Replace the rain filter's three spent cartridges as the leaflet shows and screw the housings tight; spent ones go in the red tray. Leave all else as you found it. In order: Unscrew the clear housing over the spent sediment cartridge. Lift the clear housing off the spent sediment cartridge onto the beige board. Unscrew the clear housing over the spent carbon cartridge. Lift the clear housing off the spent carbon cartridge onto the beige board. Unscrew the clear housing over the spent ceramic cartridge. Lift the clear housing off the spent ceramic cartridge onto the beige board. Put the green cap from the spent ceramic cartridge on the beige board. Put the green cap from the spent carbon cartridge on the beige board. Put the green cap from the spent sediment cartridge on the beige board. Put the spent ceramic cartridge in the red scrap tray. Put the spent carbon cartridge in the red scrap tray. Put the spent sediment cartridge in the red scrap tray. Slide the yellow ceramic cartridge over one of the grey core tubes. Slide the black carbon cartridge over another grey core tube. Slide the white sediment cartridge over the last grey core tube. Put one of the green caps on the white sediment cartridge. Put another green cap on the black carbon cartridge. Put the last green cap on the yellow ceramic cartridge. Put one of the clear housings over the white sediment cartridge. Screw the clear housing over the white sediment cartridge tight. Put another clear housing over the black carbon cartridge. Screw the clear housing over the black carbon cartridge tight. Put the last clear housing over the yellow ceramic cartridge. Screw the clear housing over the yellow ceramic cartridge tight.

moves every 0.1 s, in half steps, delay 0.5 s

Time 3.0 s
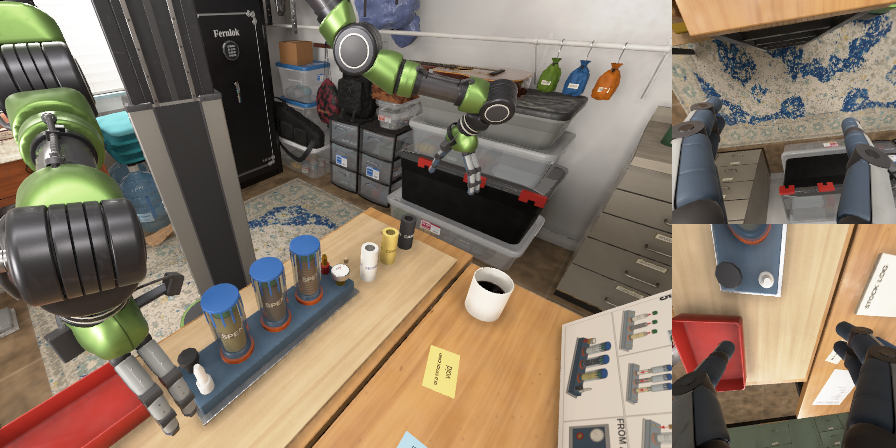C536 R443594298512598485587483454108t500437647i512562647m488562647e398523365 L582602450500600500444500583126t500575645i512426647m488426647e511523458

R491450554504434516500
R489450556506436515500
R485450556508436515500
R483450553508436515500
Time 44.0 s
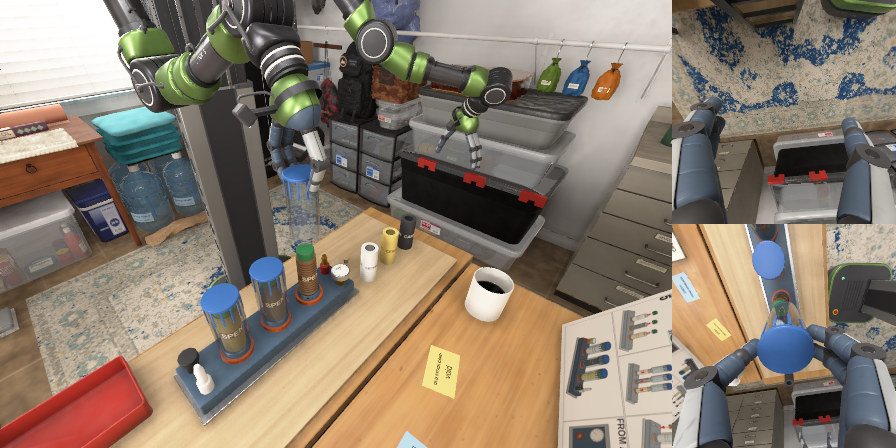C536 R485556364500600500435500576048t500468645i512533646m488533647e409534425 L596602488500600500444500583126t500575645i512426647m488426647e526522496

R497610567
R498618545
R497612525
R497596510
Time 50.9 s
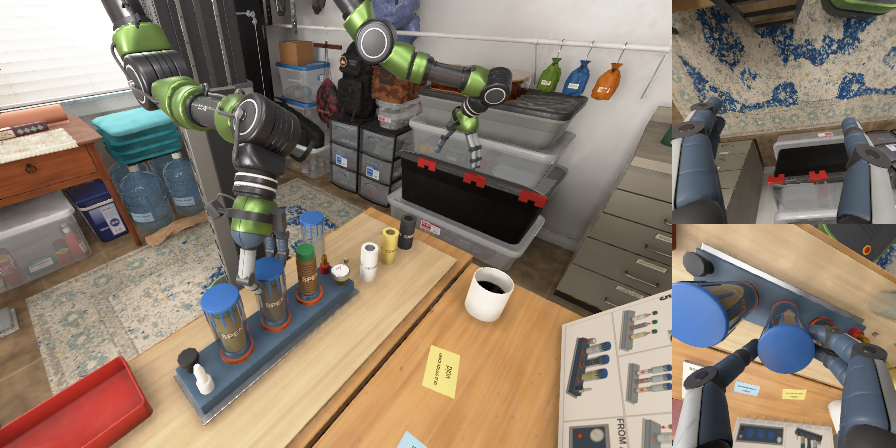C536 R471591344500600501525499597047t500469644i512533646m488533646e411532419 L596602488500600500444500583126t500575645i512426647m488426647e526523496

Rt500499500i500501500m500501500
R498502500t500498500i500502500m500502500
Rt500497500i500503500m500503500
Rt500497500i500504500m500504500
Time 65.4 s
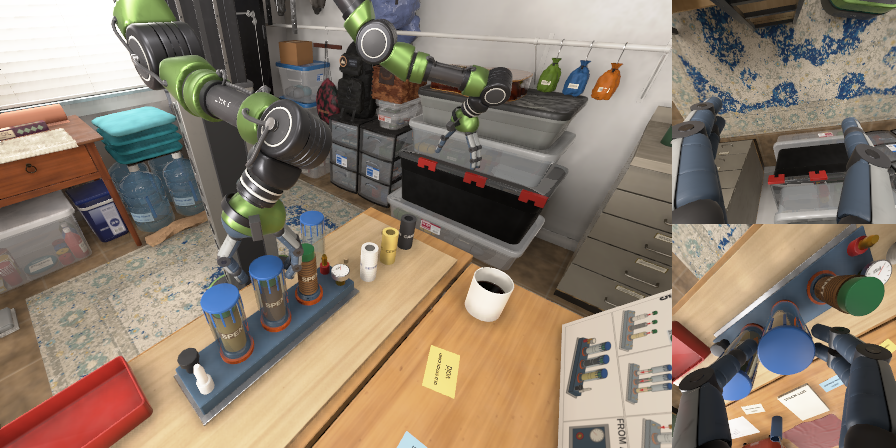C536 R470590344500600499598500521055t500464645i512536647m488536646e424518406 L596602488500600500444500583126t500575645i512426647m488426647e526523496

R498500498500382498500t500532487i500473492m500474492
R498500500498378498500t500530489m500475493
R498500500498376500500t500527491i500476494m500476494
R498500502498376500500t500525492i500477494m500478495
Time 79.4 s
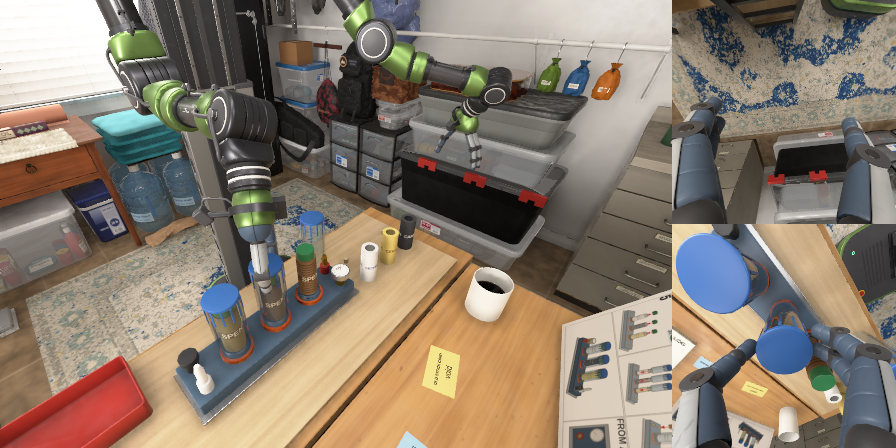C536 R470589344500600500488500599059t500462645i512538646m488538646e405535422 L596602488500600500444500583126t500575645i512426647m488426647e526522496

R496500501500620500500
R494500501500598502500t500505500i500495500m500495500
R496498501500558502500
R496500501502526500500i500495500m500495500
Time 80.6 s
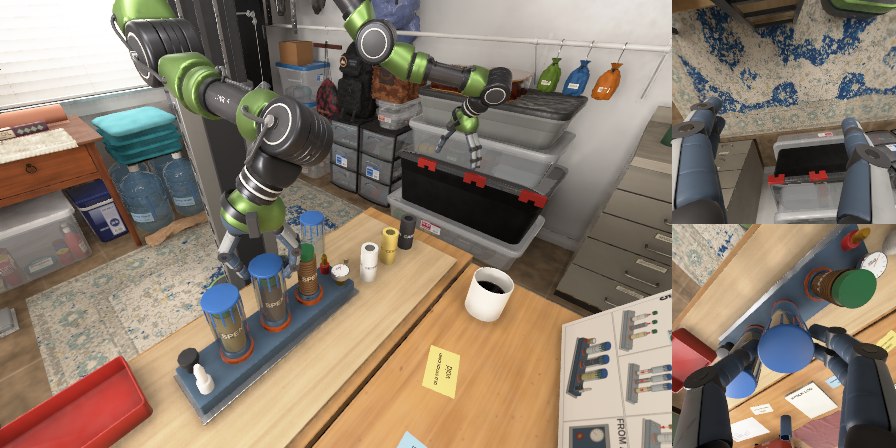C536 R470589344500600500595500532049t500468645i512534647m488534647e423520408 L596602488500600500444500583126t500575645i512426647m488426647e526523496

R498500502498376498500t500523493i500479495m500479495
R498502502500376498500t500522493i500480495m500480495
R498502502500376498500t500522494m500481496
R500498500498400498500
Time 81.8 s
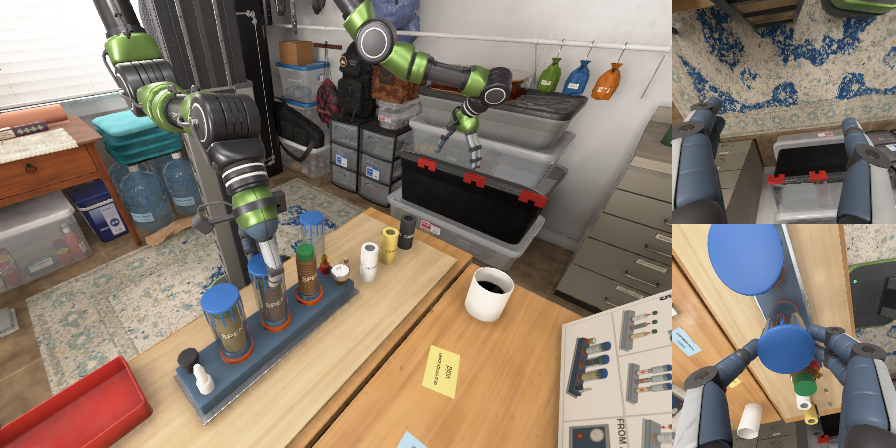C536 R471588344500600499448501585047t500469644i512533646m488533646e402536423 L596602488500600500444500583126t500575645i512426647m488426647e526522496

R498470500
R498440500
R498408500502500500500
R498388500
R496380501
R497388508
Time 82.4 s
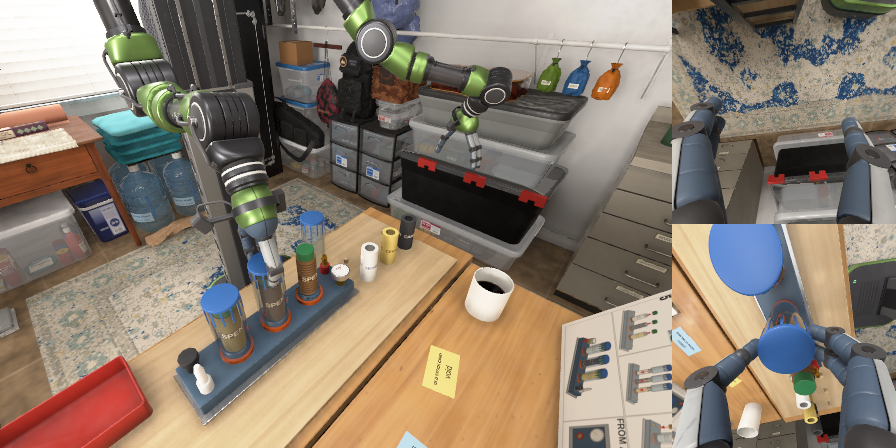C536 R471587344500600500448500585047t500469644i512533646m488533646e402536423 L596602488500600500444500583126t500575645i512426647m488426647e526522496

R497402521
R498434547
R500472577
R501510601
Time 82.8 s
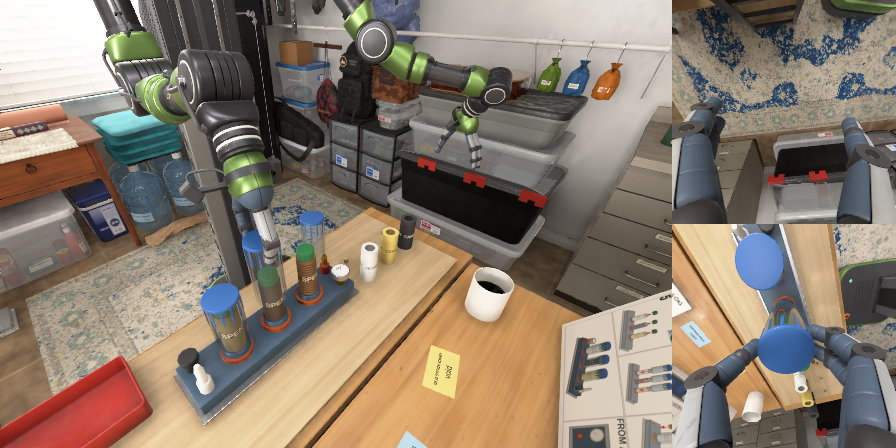C536 R471573344500600500448500585047t500469644i512533646m488533646e403535421 L596602488500600500444500583126t500575645i512426647m488426647e526522496

R500536613
R500554611
R499566603
R499582589
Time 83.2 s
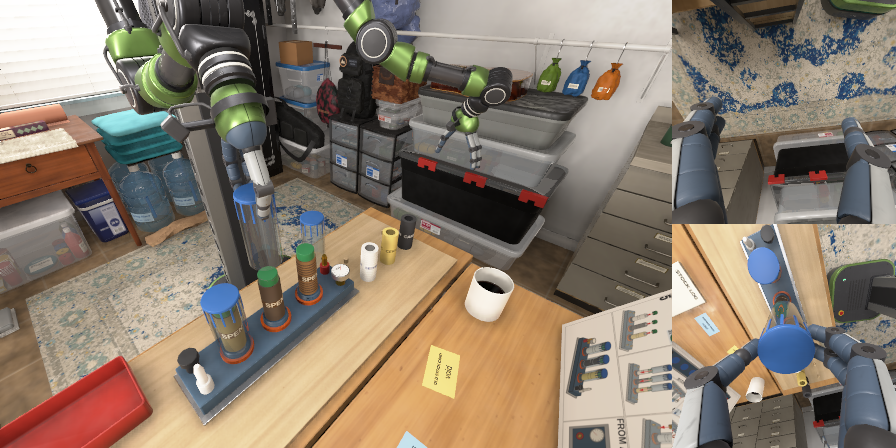C536 R471554349500600500448500585047t500469644i512533646m488533646e405535422 L596602488500600500444500583126t500575645i512426647m488426647e526522496

R499596571
R500610550
R500618530
R498612514
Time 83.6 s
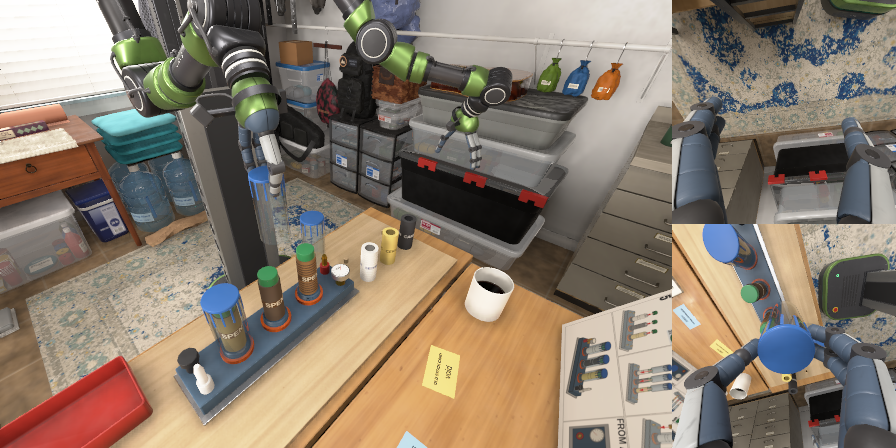C536 R471559367500600500448500585047t500469644i512533646m488533646e400539431 L596602488500600500444500583126t500575645i512426647m488426647e526523496

R497598504
R496576502
R496554501
R498534500
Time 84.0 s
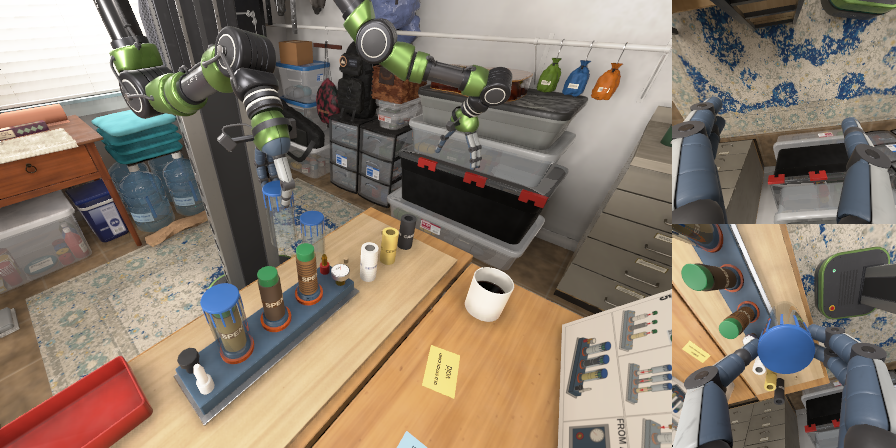C536 R472575380500600500448500585047t500469644i512533646m488533646e392542440 L596602488500600500444500583126t500575645i512426647m488426647e526522495

R498520500
R498510500
hold
hold
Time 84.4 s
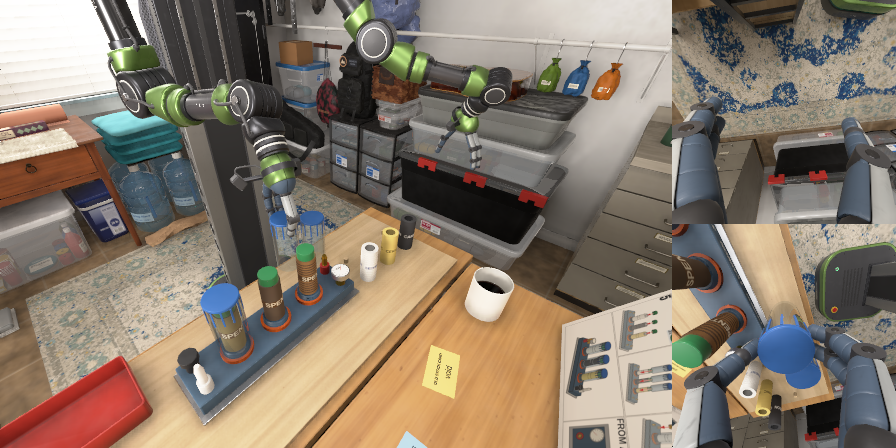C536 R472595382500600501448499585047t500469644i512533646m488533646e389543442 L596602488500600500444500583126t500575645i512426647m488426647e526522495

hold
R496508501
R496516501
R496520501
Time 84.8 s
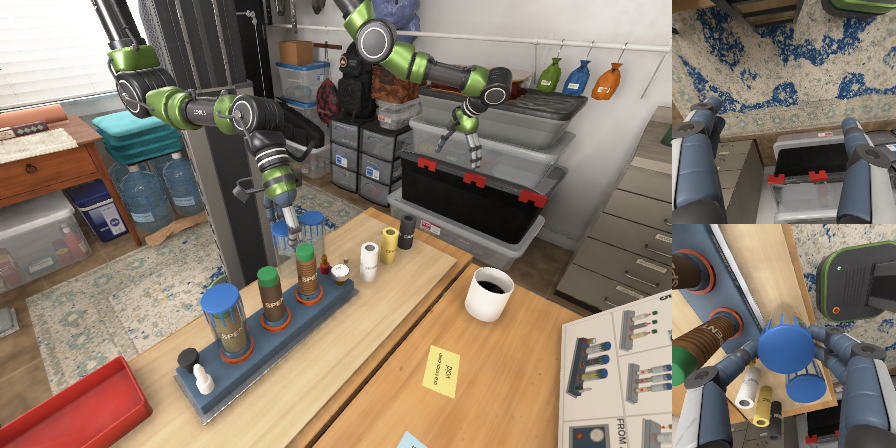C536 R472599382500600500448500585047t500469644i512533646m488533646e389543442 L596602488500600500444500583126t500575645i512426647m488426647e526522495

R498518500t500516496i500485497m500486497
Rt500505499i500495499m500495499
R498506500t500499500i500501500m500501500
Rt500498500i500502500m500502500
Rt500497500i500503500m500503500
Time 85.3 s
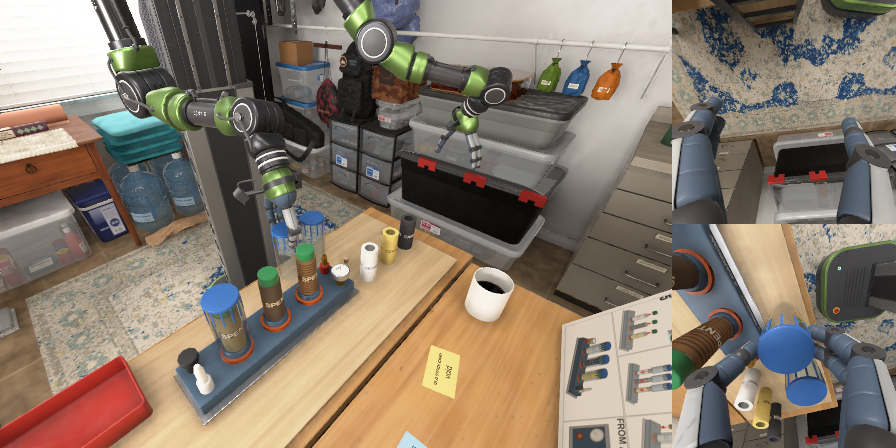C536 R472600382500600500448500585047t500469644i512533646m488533646e389543442 L596602488500600500444500583126t500575645i512426647m488426647e526522495

Rt500496500i500504500m500504500
Rt500491500i500508500m500508500
Rt500492501i500506500m500506500
hold
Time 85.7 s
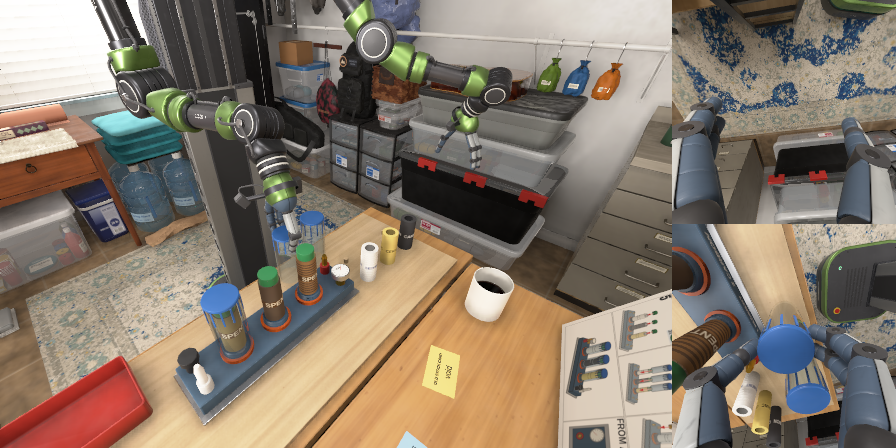C536 R472602382500600500448500585051t500466645i512535647m488535646e389543442 L596602488500600500444500583126t500575645i512426647m488426647e526522495

Rm500501500
hold
hold
R498482500
R498460500
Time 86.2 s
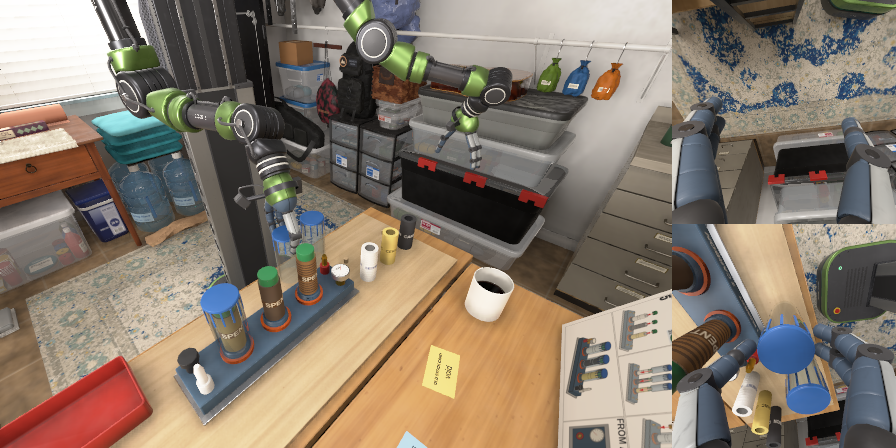C536 R472602382500600500448500585065t500459645i512541647m488541646e389543442 L596602488500600500444500583126t500575645i512426647m488426647e526522495

R495434493498508500500
R492422481500520500500
R484426458500530500500
R477442434500536500500
R471462417500540500500
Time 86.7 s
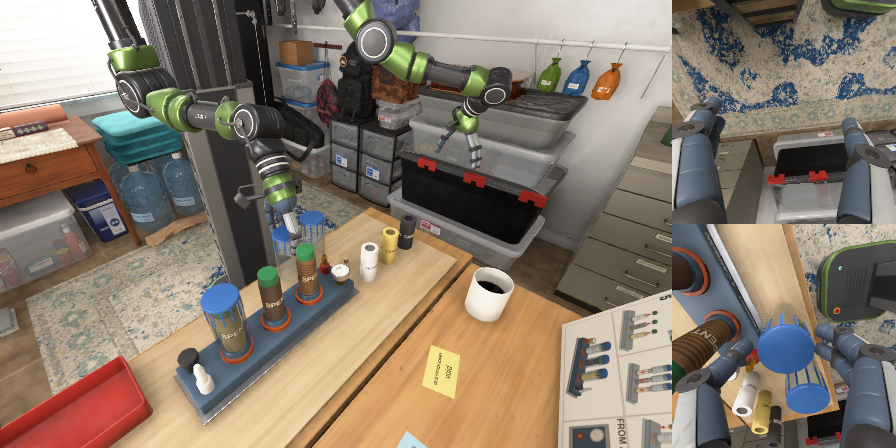C536 R472601382500600500448500585068t500457645i512542647m488542646e389543442 L596602488500600500444500583126t500575645i512426647m488426647e526522495

R470476409500540500500
R468484405500540500500
R468486405500540500500
R468488405498540500500
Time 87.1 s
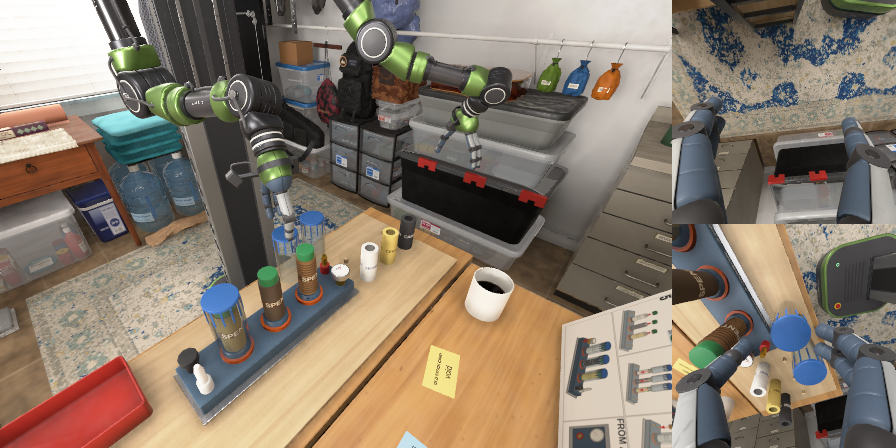C536 R471588379500600500457500590068t500457645i512542647m488542646e390542441 L596602488500600500444500583126t500575645i512426647m488426647e526522495

R470488405498540500500
R470490405498540502500
R470490405500540500500
R471494415500536500500
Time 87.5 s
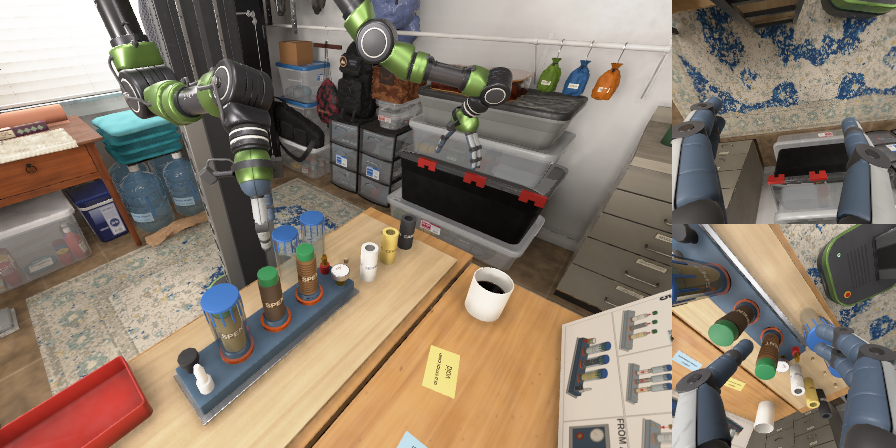C536 R466583363501600500480500598068t500457645i512542647m488542646e396540434 L596602488500600500444500583126t500575645i512426647m488426647e526522495

R474498427500532500500
R481504448498524500500
R485506466498516500500
R490508481
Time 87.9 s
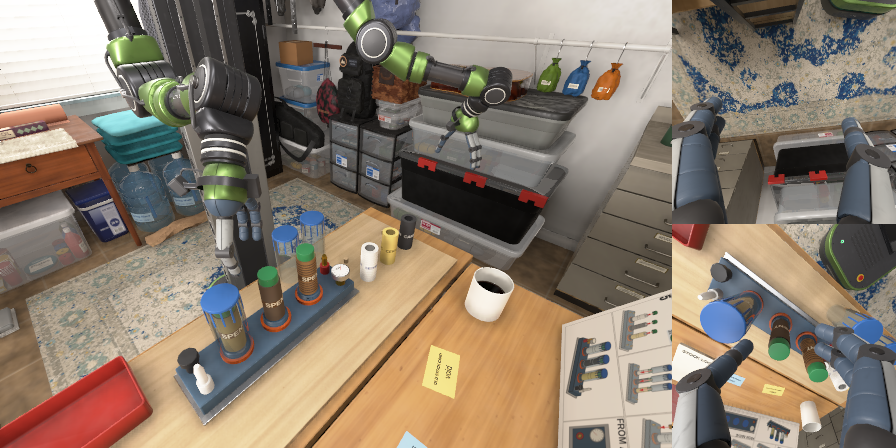C536 R461580345500600500506500600068t500457645i512542647m488542646e401537424 L596602488500600500444500583126t500575645i512426647m488426647e526522496

R493506491500504500500
hold
R498502498500502500500
hold
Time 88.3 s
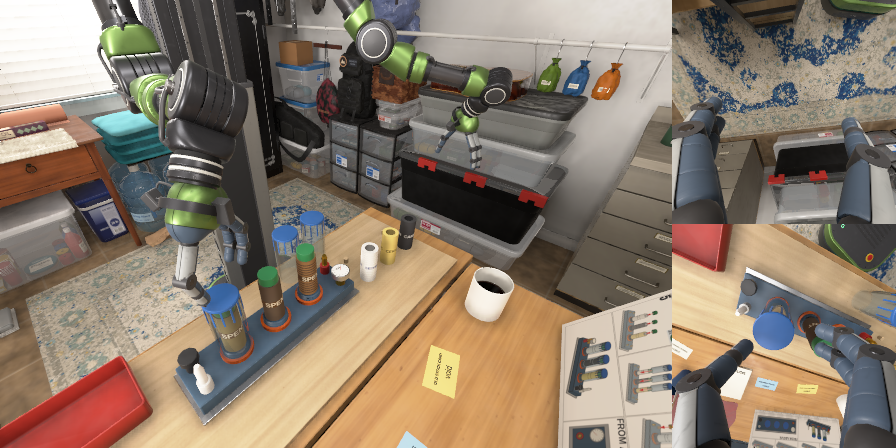C536 R457580331500600500527499596068t500457645i512542647m488542646e406532415 L596602488500600500444500583126t500575645i512426647m488426647e526522496

hold
hold
R498514502
R498530502
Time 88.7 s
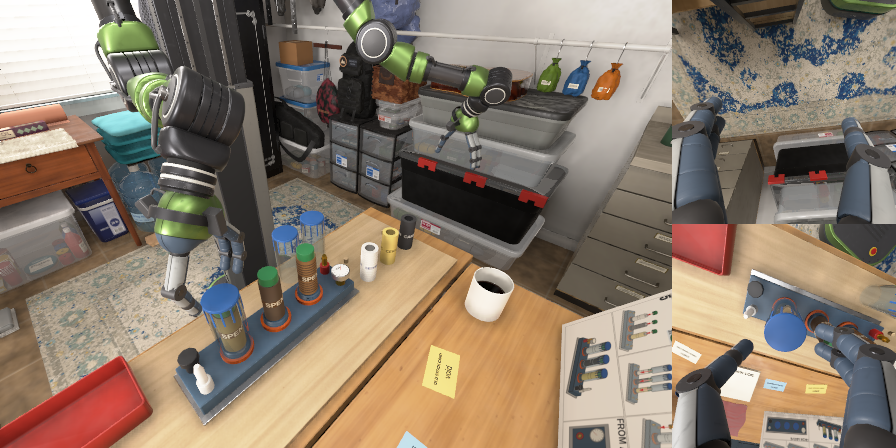C536 R456581328500600500530500595068t500457645i512542647m488542646e406531413 L596602488500600500444500583126t500575645i512426647m488426647e526522496

R498544502
R498548500t500504500i500496500m500496500
R498542500t500512500i500488500m500488500
R498530500t500512500i500488500
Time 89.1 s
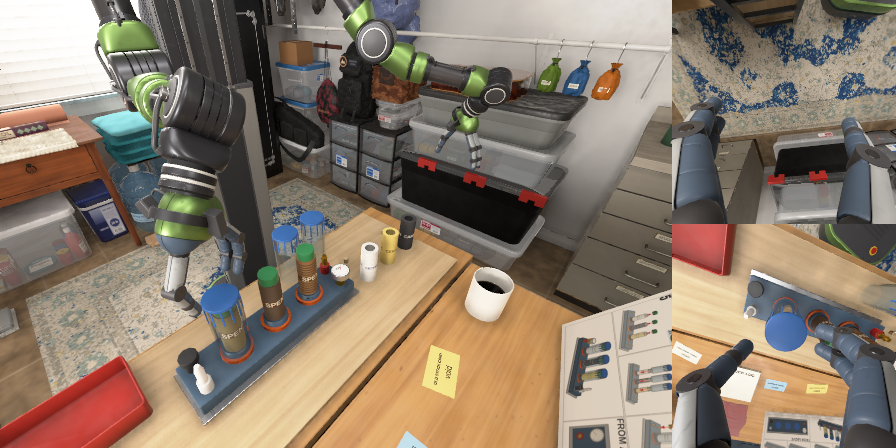C536 R456581328500600500531500595068t500457645i512542647m488542646e407531412 L596602488500600500444500583126t500575645i512426647m488426647e526522496

R496516501t500509498i500493499m500493499
Rt500520495i500485497m500485497
R496506501t500532488i500474493m500475493
Rt500534486i500472492m500472492
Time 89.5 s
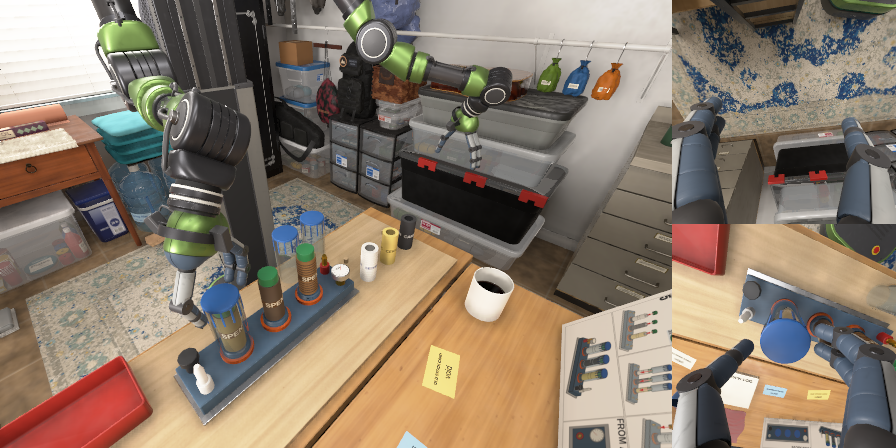C536 R456589328500600500531500595061t500461646i512538647m488538646e407531412 L596602488500600500444500583126t500575645i512426647m488426647e526522496

Rt500535485i500470491m500470491
R496504501498494500500t500533487m500471492
R498504502498460500500t500532488i500471492
R498504502500422500500
R498504502500396500500
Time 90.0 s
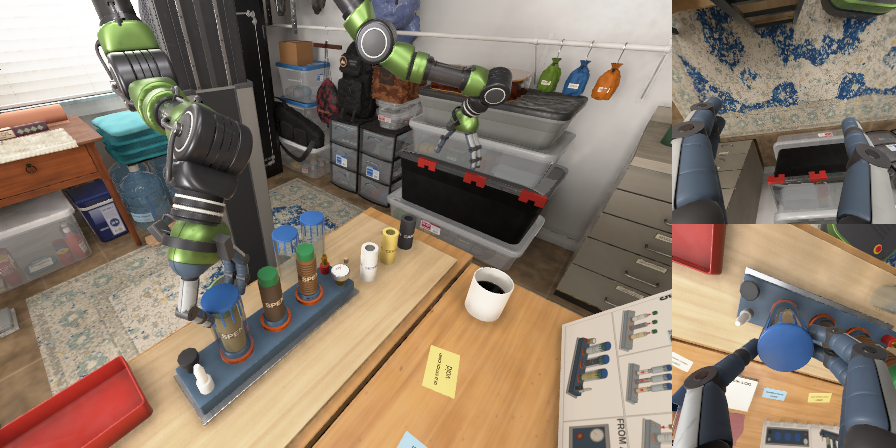C536 R456591328500600500531500595047t500468645i512533646m488533646e407531412 L596602488500600500444500583126t500575645i512426647m488426647e526522496

R498504500498394498500t500524492i500479495m500479495
R498504500496428499500t500508498i500493499m500493499
Rt500499500i500501500m500501500
Rt500498500i500502500m500502500
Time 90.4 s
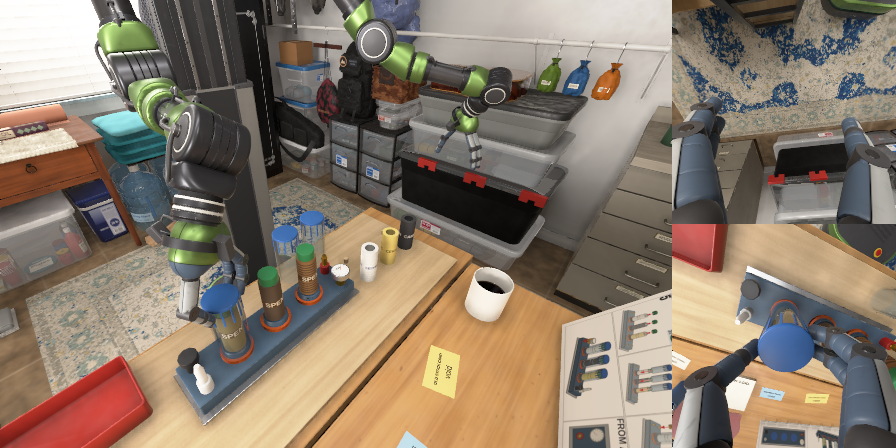C536 R456591328500600500524500597047t500469644i512533646m488532646e406531413 L596602488500600500444500583126t500575645i512426647m488426647e526522496

Rt500497500i500503500m500503500
Rt500497500i500504500m500504500
Rt500495500i500504500m500504500
Rt500496501
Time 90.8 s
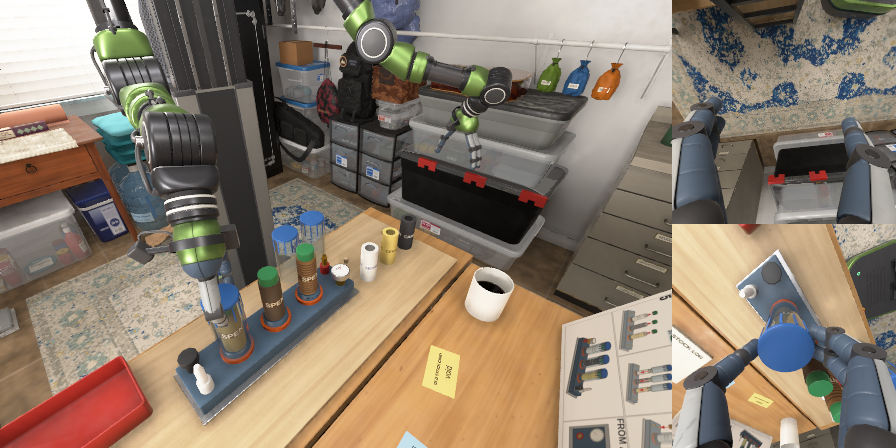C536 R456591328500600500464500593048t500468644i512533646m488533646e400534416 L596602488500600500444500583126t500575645i512426647m488426647e526522496

Ri500501500
hold
R496502502500522500500m500500501
R496502501502562500500
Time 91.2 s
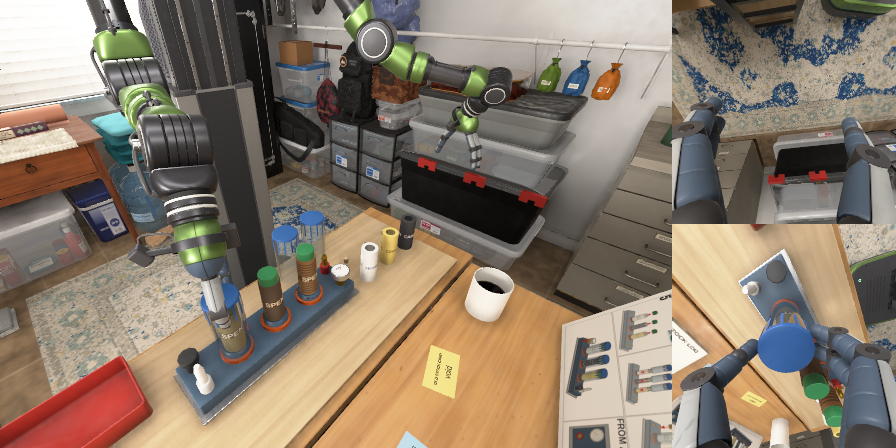C536 R457591328500600500462500593054t500465644i512536646m488536646e400534416 L596602488500600500444500583126t500575645i512426647m488426647e526522496

R496502501502598500500
R498500500500616500500
R498500498498622500500
R498500498498622500500
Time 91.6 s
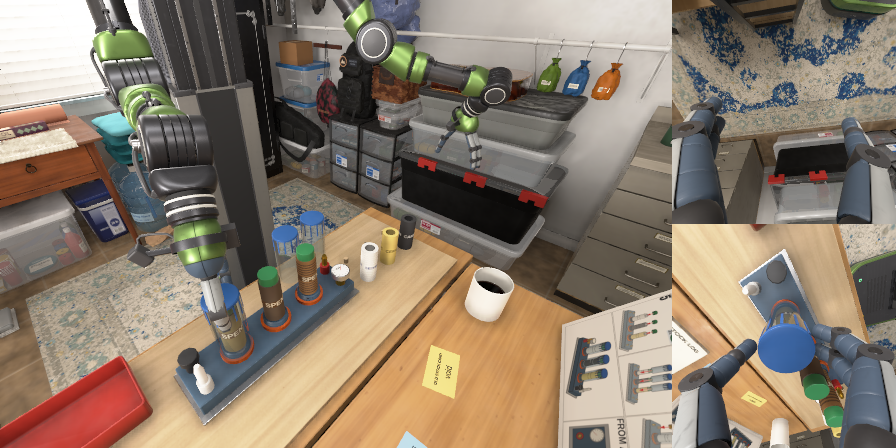C536 R456591328500600499463501593061t500461645i512539646m488539646e400534416 L596602488500600500444500583126t500575645i512426647m488426647e526522496

R496500501498622500500
R496500501500620500500
R496500501500620500500
R496500501502622500500
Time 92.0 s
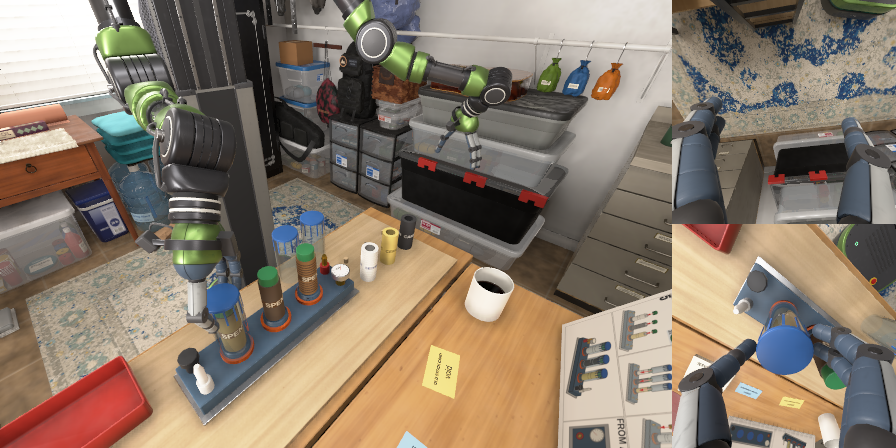C536 R456591329500600501512499599061t500461645i512539646m488539647e404532414 L596602488500600500444500583126t500575645i512426647m488426647e526522496

R494498501500600502500t500505501i500495501m500495500
R494498501500560502500
R494498503500526502500t500505500i500495500m500495499
R496500502t500504500i500495500m500495500
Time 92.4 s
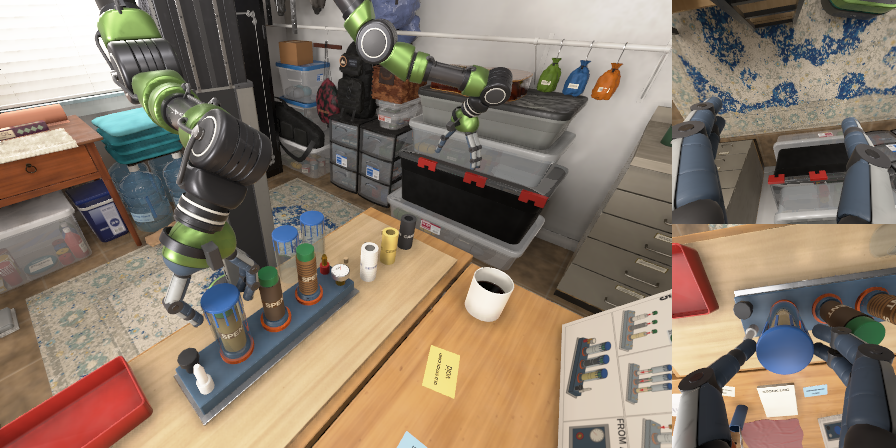C536 R456591329501600500583499556061t500461645i512539646m488539647e416521403 L596602488500600500444500583126t500575645i512426647m488426647e526523496

R496500501500480500500t500509498i500493499m500493499
R498500500502436498500t500520494i500484497m500483497
R498500500502400498500t500531488i500475493m500475493
R498500500500382500500t500528490i500477494m500477494
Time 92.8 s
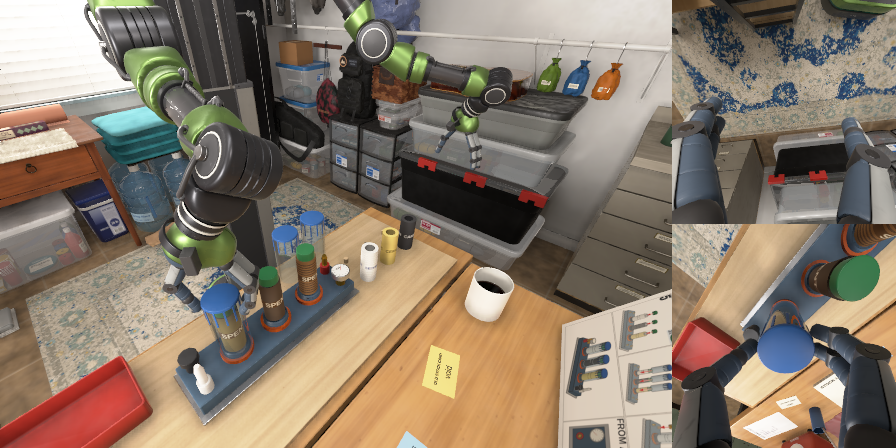C536 R456591329500600499600500506055t500464646i512536647m488536647e420513395 L596602488500600500444500583126t500575645i512426647m488426647e526523496

R498500500498376500500t500524492i500480495m500480495
R498500500498374500500t500521493i500482495m500481495
R498500502498374500500t500519495i500483496m500483496
R498500502498374500500t500518495i500484496m500484496
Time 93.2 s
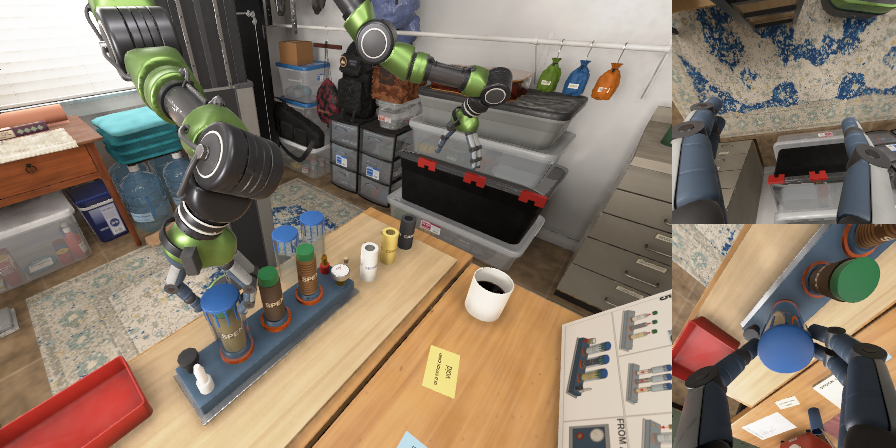C536 R456591329500600500597500525048t500468645i512533647m488533647e417518400 L596602488500600500444500583126t500575645i512426647m488426647e526523496

R498500502498376498500i500485497
R498500502498376498500m500485497
R498500500498400498500t500510498i500493499m500493499
R496500501498442498500t500501500i500501500m500501500
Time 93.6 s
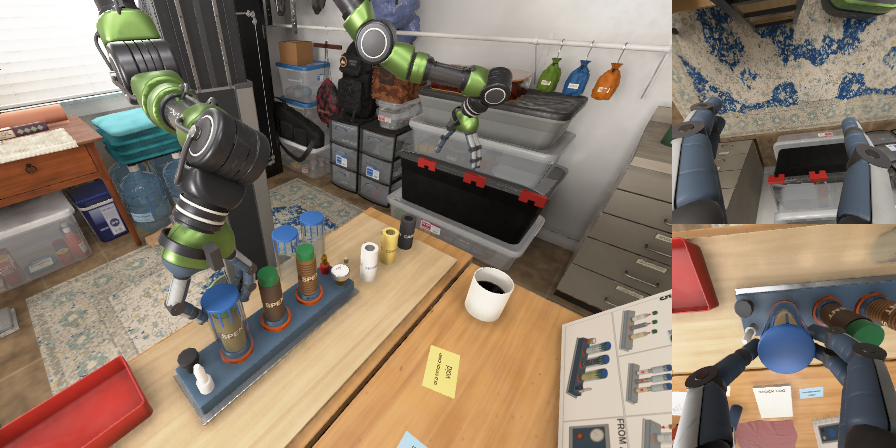C536 R456591328500600501552499586047t500469645i512533646m488533647e408529411 L596602488500600500444500583126t500575645i512426647m488426647e526523496

Rt500499500i500502500m500502500
R496500501500498498500t500498500i500502500m500502500
R496500501500526498500t500497500i500503500m500503500
R496500501500566498500t500495500i500504500m500504500
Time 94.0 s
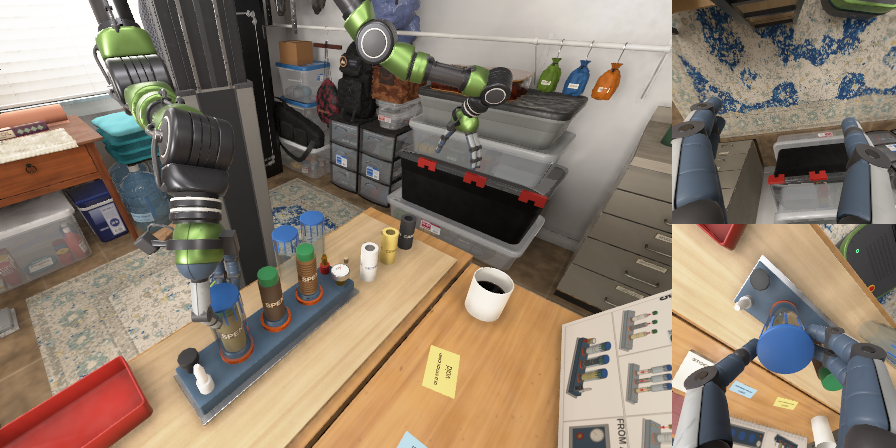C536 R456591329499600500477499597048t500468645i512533646m488532646e401534416 L596602488500600500444500583126t500575645i512426647m488426647e526523496

R496502501502598500500t500495500i500503500
R498502500500614500500t500497500
R498500498498620500500
R498500500498622500500
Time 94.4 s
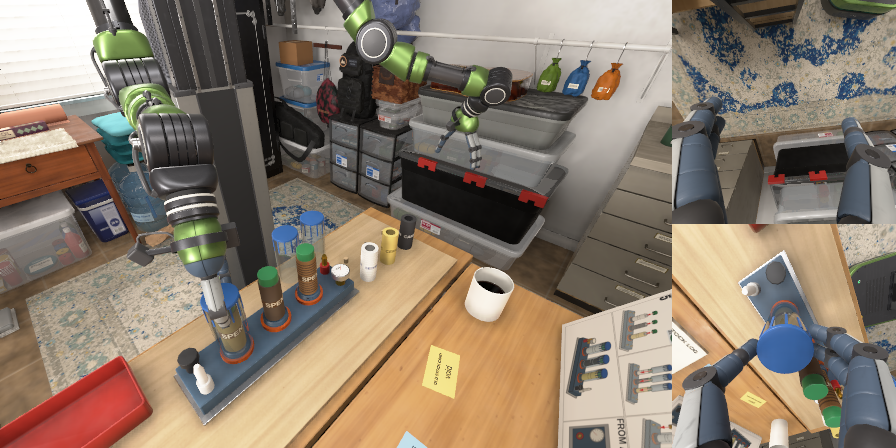C536 R456591329500600500462500593052t500465645i512535647m488535647e400535416 L596602488500600500444500583126t500575645i512426647m488426647e526522496

R498500498500622500500
R496500501500620500500
R496500501500620500500
R496500502500620500500
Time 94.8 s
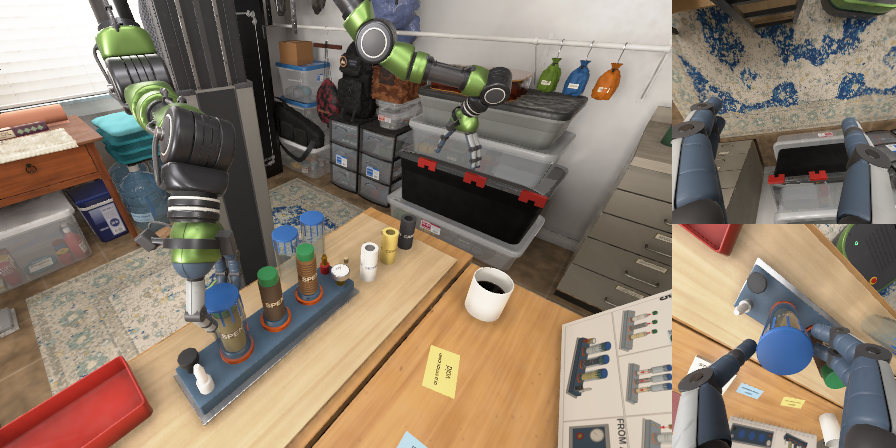C536 R456591329500600501512499599060t500461645i512538647m488538647e404532414 L596602488500600500444500583126t500575645i512426647m488426647e526522496

R496498501500598502500t500505501i500495500m500495500
R494498501500560502500
Rt500505500i500495500m500495500
R496500502500508500500t500505500i500499500m500495500
